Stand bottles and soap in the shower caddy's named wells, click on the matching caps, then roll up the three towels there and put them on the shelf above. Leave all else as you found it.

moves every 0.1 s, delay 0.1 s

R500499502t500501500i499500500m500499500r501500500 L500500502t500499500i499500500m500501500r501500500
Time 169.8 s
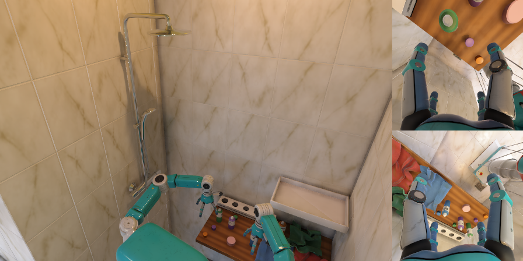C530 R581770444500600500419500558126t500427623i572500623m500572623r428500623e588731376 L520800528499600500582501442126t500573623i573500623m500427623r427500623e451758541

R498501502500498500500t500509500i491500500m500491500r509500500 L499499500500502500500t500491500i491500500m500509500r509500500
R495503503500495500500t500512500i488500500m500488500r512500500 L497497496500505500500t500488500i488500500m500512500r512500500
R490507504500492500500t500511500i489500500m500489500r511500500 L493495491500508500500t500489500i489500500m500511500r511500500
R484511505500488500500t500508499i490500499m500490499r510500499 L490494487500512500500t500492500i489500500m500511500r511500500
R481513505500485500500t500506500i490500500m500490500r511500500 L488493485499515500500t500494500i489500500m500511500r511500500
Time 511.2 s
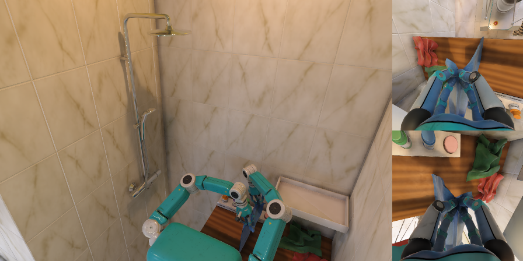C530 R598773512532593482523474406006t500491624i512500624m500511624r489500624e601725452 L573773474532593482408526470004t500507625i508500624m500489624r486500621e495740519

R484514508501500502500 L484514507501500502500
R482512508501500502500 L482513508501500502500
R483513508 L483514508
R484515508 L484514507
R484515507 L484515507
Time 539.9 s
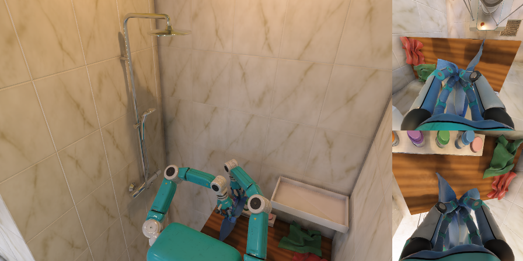C530 R572769523529595484524477406006t500494624i512500624m500513622r486500622e582729464 L548770485528595485407523470006t500508624i511500624m500488622r487500623e471732529

R500498499
hold
hold
hold
hold
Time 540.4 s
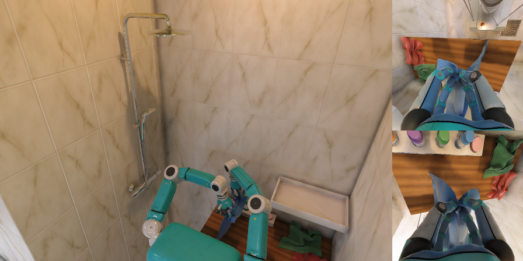C530 R572769523529595484524477406006t500494624i512500624m500513622r486500622e582729464 L548770485528595485407523470006t500508624i511500624m500488622r487500623e471732529

hold
hold
hold
hold
hold
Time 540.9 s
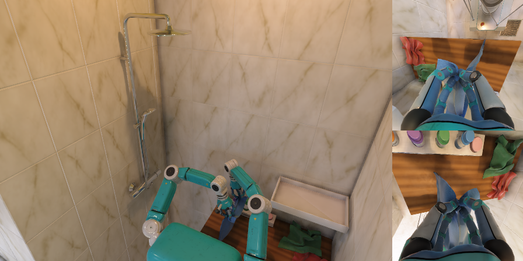C530 R572769523529595485524477406006t500494624i512500624m500513622r486500622e582728464 L548770485528595485407523470006t500508624i511500624m500488622r487500623e471732529

hold
hold
hold
Re504506504
hold
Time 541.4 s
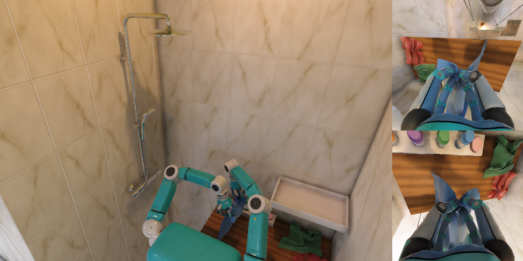C530 R572769523529595485524477406006t500494624i512500624m500513622r486500622e582729465 L548770485528595485407523470006t500508624i511500624m500488622r487500623e471732529

R502499499e507508504 L501499498
R505498496e511506501 L505498495
R511499493e515502498 L511499492
R518499490499500499500 L517500489499500499500
R521499488 L521500488
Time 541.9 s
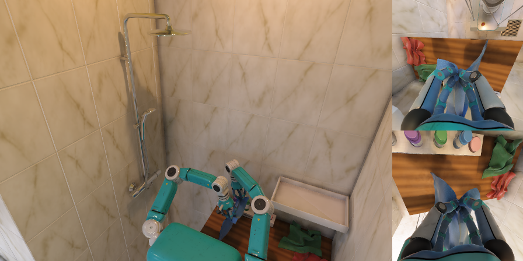C530 R576769521529594484524477406006t500494624i512500624m500513622r486500622e589731464 L552770483529595484407523470006t500508624i511500624m500488622r487500623e476731527

R523500488499500499500 L522500487499500499500
R524499487500500498500 L523500486
R524499487 L523500486500500498500
R523499487499500499500 L523500486e518500486
R523500487499500499500 L523500487499500498500e518500485
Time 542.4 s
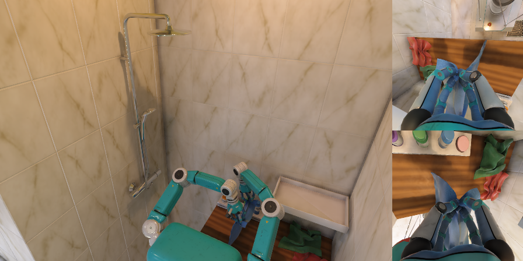C530 R588769515531594483524475406006t500494624i512500624m500513622r486500622e600730457 L564770477531594483408525470006t500508624i511500624m500488622r487500623e487732520

R523501488499500498500 L522501487
R520505489 L519504488
R512509493 L512510492
R500514500 L500515499
R490517505501500501500 L489518505500501501500
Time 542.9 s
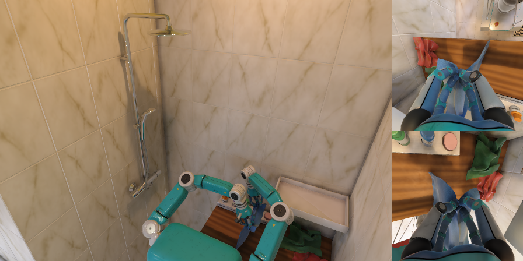C530 R597774510532593482523474406006t500494624i512500624m500513622r486500622e606731453 L573775472532593483408526470006t500508624i511500624m500488622r487500623e493734516

R483518508501500502500 L482517508501500502500
R482516509501500502500 L481516508
R481517509 L481516508
R482517509 L482517509
R483518509 L483517509
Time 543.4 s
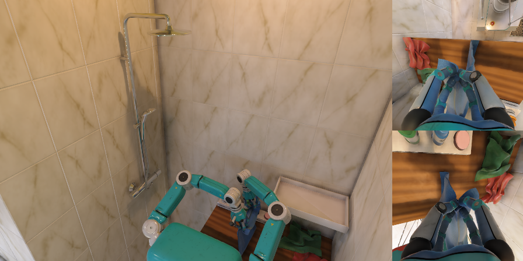C530 R589783514530594483524475406006t500494624i512500624m500513622r486500622e603736459 L565784476530594484408524470006t500508624i511500624m500488622r487500623e487737524

R483518508 L483517508
R482518508 L482517508e486504512
R483517508 L482518508
R483517508 L483517508
R483517508 L483517508
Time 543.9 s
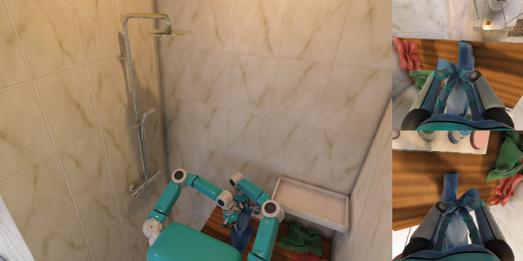C530 R580793519531594483524475406006t500494624i512500624m500513622r486500622e597741466 L556794482530594484408524470006t500508624i511500624m500488622r487500623e479740531

R483517508 L483517508
R483517508501500501500 L483517508
R483517508 L483517508
R483517508 L483517508500501501500
R483517508501500501500 L483517508501501502500
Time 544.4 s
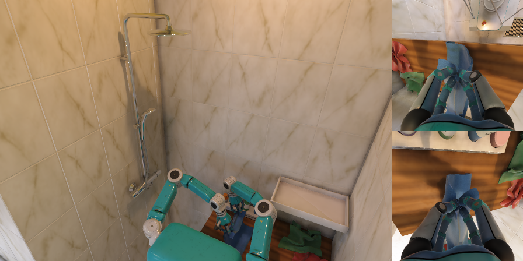C530 R571803524530594483524476406006t500494624i512500624m500513622r486500622e591747472 L547804486530594483408524470006t500508624i511500624m500489622r487500623e471745537

R483517508501500503500 L483518508502500503500
R484517507502500503500 L484517508502500503500e491503504
R483517508502500503500 L483517508501500503500
R483517508502500503500 L483517508502500503500
R483517508502500503500 L483517508502500503500
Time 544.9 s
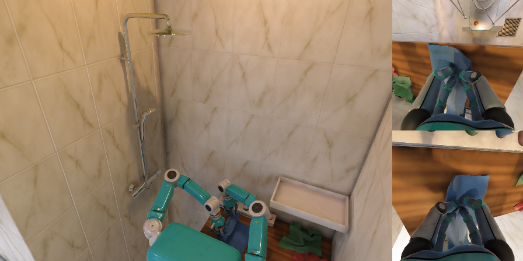C530 R561814530525596486525480405006t500494624i512500624m500513622r486500622e585754476 L537815492525596486406520471006t500508624i511500624m500489622r487500623e466748540

R484517507502500503500 L484517508502500503500
R483517508502500503500 L483517508501500503500
R483517508502499503500 L483517508502500503500
R483516508502499503500 L483517508502500503500
R483516508502500504500 L483517508502500504500
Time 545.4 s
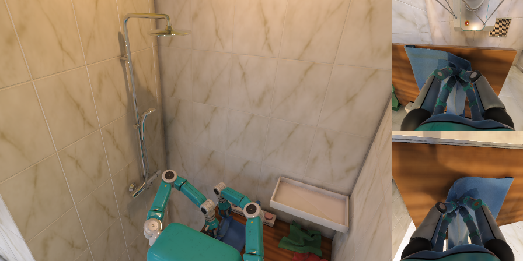C530 R553823534520597489526484405006t500494625i512500624m500513622r486500622e579761479 L529824496520597489405516472005t500508624i511500624m500489622r487500623e461753543

R482516508502500504500 L483516508502500504500
R482516508503500505500 L482515509503500504500e493502502
R483514508503500505500 L483514508503500505500
R487509506502500504500 L488510506502500504500
R491506504502500502500 L491506504501500503500
